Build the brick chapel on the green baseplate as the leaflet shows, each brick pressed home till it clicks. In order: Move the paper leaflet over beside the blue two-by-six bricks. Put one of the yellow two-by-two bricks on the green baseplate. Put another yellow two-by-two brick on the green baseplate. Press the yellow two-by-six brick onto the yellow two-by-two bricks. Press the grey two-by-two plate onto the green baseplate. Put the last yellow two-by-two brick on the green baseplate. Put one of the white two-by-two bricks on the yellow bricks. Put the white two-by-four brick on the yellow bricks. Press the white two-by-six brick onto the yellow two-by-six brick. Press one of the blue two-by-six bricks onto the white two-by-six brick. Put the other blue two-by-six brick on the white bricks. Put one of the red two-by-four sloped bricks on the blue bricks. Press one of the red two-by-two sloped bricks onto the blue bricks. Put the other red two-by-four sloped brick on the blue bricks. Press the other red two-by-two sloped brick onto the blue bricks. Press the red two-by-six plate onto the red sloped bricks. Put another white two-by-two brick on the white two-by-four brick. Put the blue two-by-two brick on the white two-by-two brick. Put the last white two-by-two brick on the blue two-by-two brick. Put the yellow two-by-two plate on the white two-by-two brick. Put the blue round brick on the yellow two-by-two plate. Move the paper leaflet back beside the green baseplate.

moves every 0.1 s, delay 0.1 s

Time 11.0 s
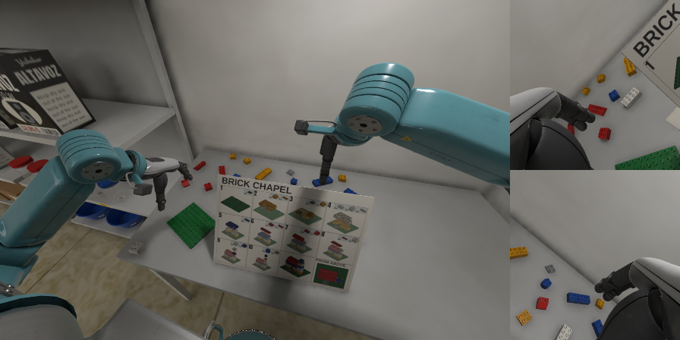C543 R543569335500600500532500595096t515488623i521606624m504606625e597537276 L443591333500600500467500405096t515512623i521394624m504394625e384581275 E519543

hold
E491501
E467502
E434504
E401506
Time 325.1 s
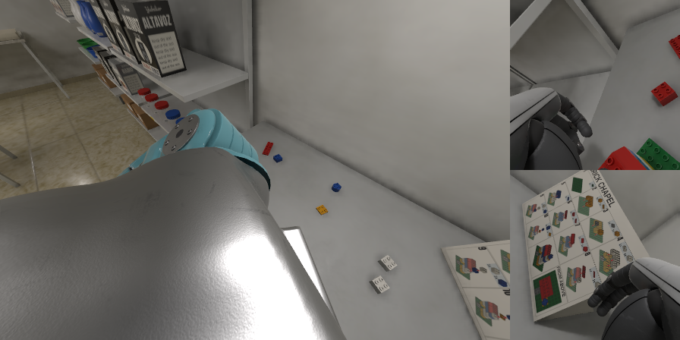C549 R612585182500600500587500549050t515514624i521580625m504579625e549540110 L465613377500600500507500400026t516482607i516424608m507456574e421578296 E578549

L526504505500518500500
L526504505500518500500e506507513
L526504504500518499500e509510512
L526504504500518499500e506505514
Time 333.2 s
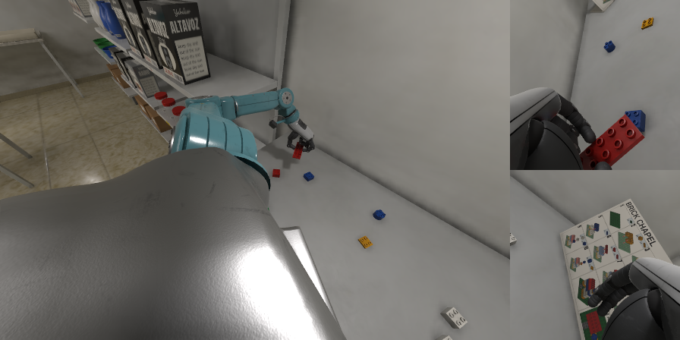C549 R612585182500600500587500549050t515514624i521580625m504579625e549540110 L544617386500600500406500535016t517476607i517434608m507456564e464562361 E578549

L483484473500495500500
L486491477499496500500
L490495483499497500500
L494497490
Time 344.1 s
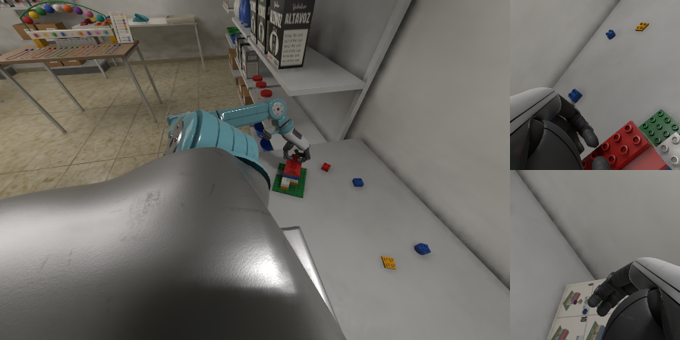C549 R612585182500600500587500549050t515514624i521580625m504579625e549540110 L539620372501600494404503527006t518470607i518442608m507456574e453569353 E578549

Lt500496500
Lt500496500
Lt500496500
Lt500499500
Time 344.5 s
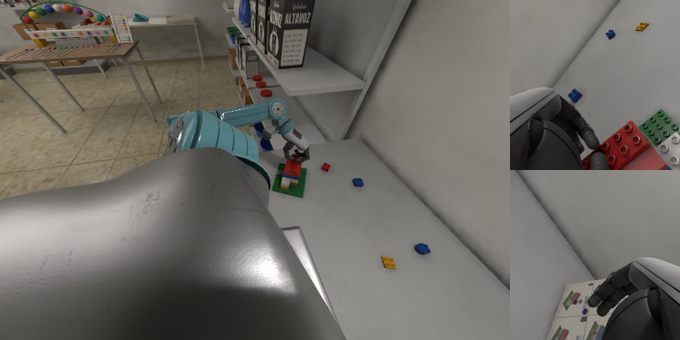C549 R612585182500600500587500549050t515514624i521580625m504579625e549540110 L539620372501600494404503527000t518465607i519444608m507456574e453569353 E578549

Lt501498498i501504499m500500499
Lt500500499i500501500m499500500
Lt500498499i500502499
Lt501494497i501505497m500500497
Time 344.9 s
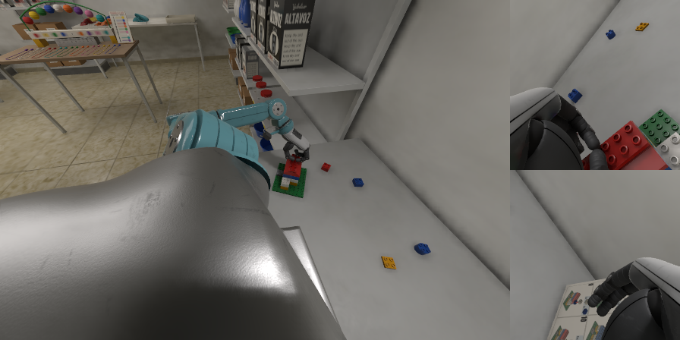C549 R612585182500600500587500549050t515514624i521580625m504579625e549540110 L539620372501600494404503527000t518463606i519446607m506456574e453569353 E578549

L499501501503501501500t500499501i500499501m500500501
L499502502506501502500m500500501
L499502502505501501500
hold
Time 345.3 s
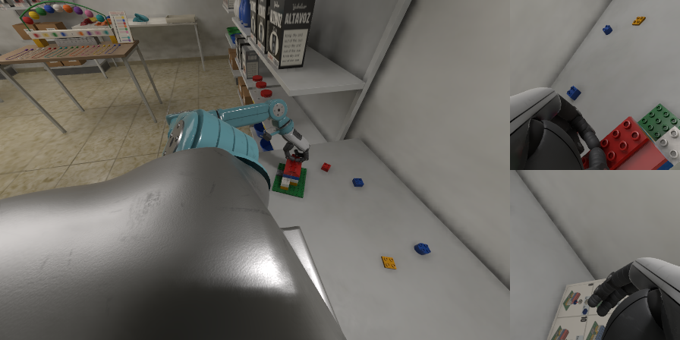C549 R612585182500600500587500549050t515514624i521580625m504579625e549540110 L539620373499600499404500528000t518461606i519445608m506456574e452568353 E578549

hold
hold
L500502500
L500504500
L500505500
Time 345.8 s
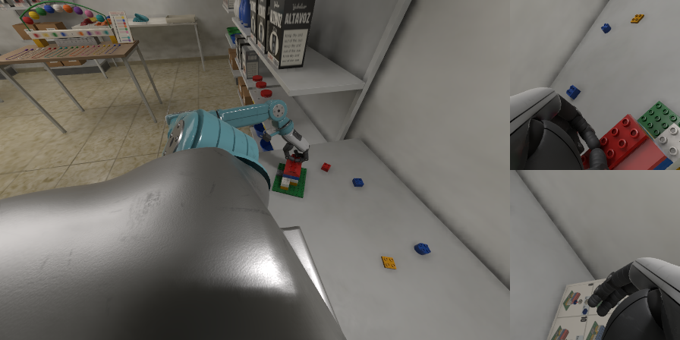C549 R612585182500600500587500549050t515514624i521580625m504579625e549540110 L538621373500600500404500529000t518461606i519445608m506456574e452568353 E578549

L500506500e500498501
L499507501
L498509501i499498501
L497511501
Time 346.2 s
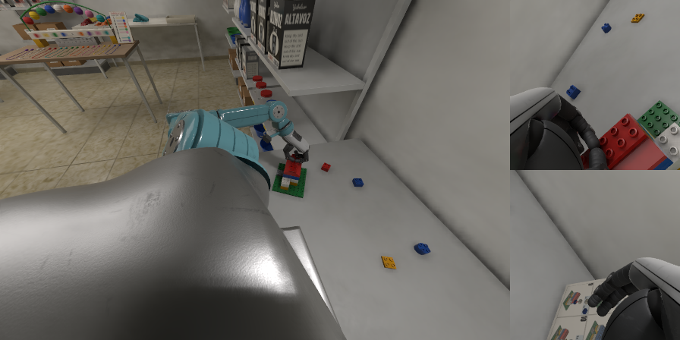C549 R612585182500600500587500549050t515514624i521580625m504579625e549540110 L539622373501600500404501529000t518461605i519445607m506456574e452568354 E578549

L497513501
L497515501t500502502
L496517501t500499500i500501500m500500499
L496518501t501496499i501505499m500500497
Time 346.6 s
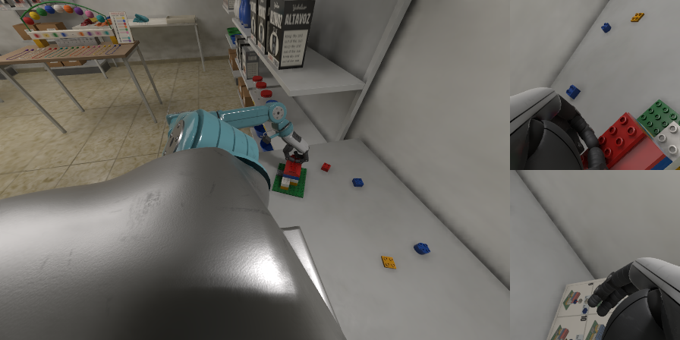C549 R612586182500600500587500549050t515514624i521580625m504579625e549540110 L539622374501600500404501529000t518461604i519445606m506456574e452569354 E578549

L495520501t501492497i501508497
Lt502491497i502510497m500500497
Li501508498m500500497
Lm500500497
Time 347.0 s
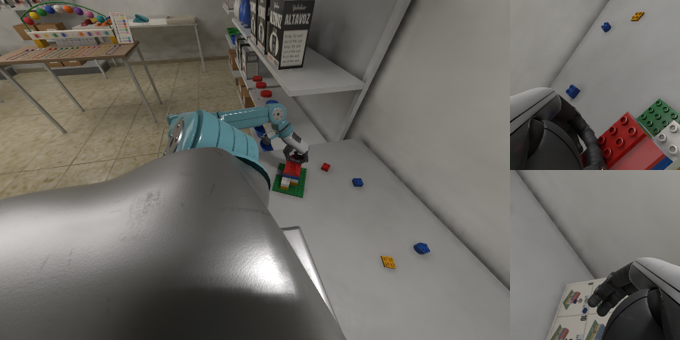C549 R612586182500600500587500549050t515514624i521580625m504579625e549540110 L539623374502600501404501529000t518458602i520447603m506456571e453569354 E578549

Lm500500497
Lm500500497
L493519502t501493498m500500497
L493521502i501507499m500500497
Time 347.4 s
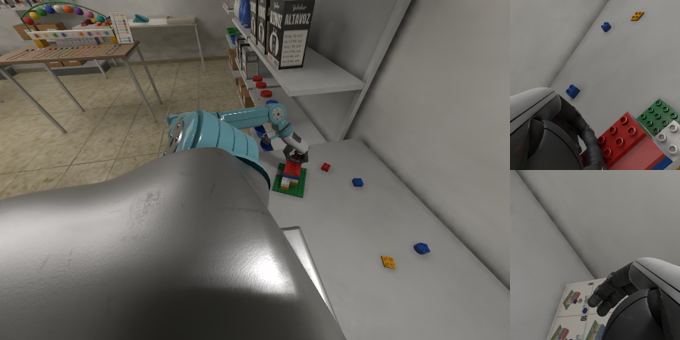C549 R612586182500600500587500549050t515514624i521580625m504579625e549540110 L539623374502600501404501529000t518458602i520447603m506456567e453569354 E578549

Lm500500497
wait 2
L494518501i501508499m500499499
L494515501
L495512501
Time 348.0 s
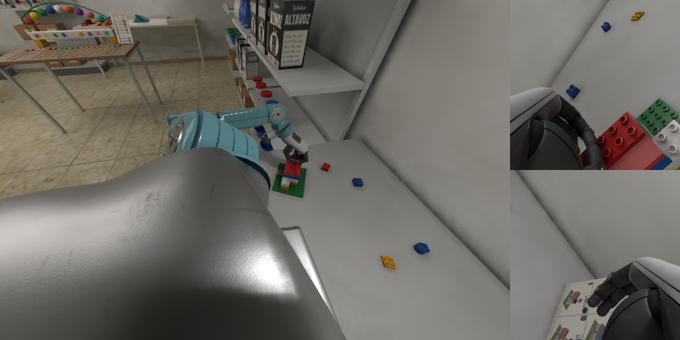C549 R612586182500600500587500549050t515514624i521580625m504579625e549540110 L539623374502600501404501529000t518458602i520446603m506456564e453569354 E578549

L496509501
L496506501
L497503501t501494498i501507499
L498500500t501495498i501506499
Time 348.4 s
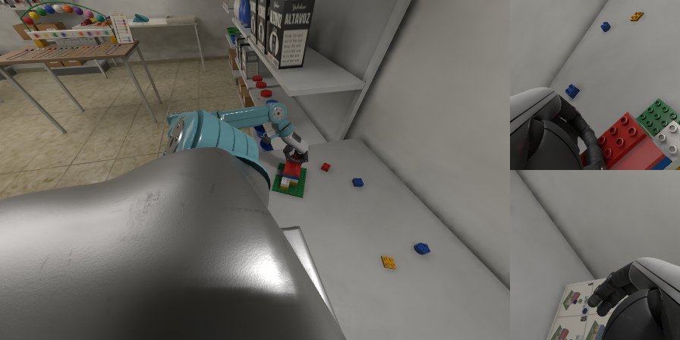C549 R612585182500600500587500549050t515514624i521580625m504579625e549540110 L539623373501600500404500529000t518458603i519447604m506455563e452569353 E578549

L499497500t501496499i501504500
L500494500t501498499i500502500
L501492500t500503502i499496502m500502511
L500495500
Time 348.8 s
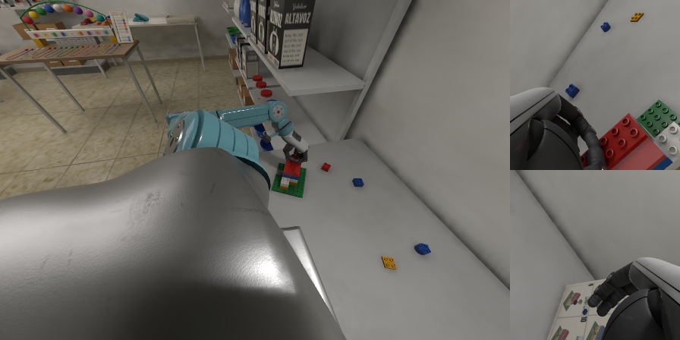C549 R612585182500600500587500549050t515514624i521580625m504579625e549539110 L538621373500600500404500529000t518459605i519448606m506455563e452568353 E578549

L500498500
Lm500500502
Lt500501500m500499501
L500500500
L500495500
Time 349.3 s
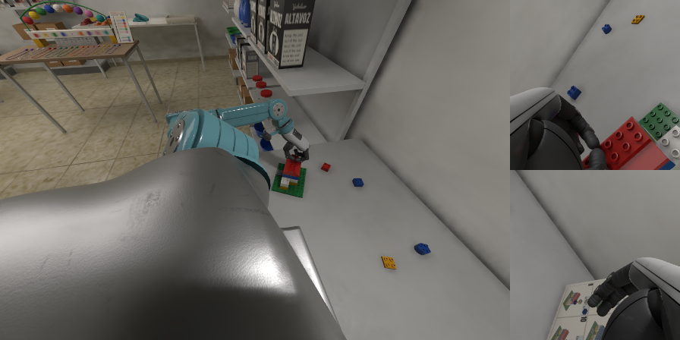C549 R612585182500600500587500549050t515514624i521580625m504579625e549540110 L538620373500600500404500529000t518461606i519444608m507457573e452568353 E578549

L501490497500501500500
L505489486500504500500
L509491473500507500500
L513495461500511500500e505495505
